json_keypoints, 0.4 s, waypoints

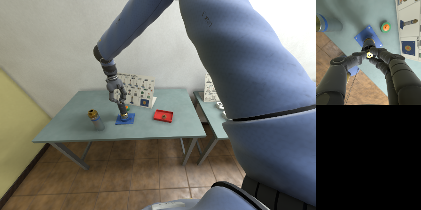R 806 78 211, 0 0 -100, 59 -81 0, 5, tips 0 -15 176, 15 13 178, -15 12 178. Base. Head -16 41. Camera 139 -26 706, 72 -21 -66, -28 -96 0
{"arm": {"points": [806.0, 78.3, 331.0, 798.2, 88.6, 211.0, 813.0, 68.2, 211.0], "thumb": [0.0, -15.2, 175.9], "index": [15.2, 12.5, 177.9], "middle": [-15.2, 12.4, 177.8]}, "base": [0.0, 0.0, 0.000], "head": [-0.281, 0.716]}

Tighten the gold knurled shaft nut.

{"arm": {"points": [807.9, 79.4, 331.2, 809.4, 89.4, 211.2, 806.3, 69.6, 211.2], "thumb": [0.0, -8.8, 173.1], "index": [15.2, 7.5, 175.9], "middle": [-15.2, 5.2, 175.2]}, "head": [-0.278, 0.717]}
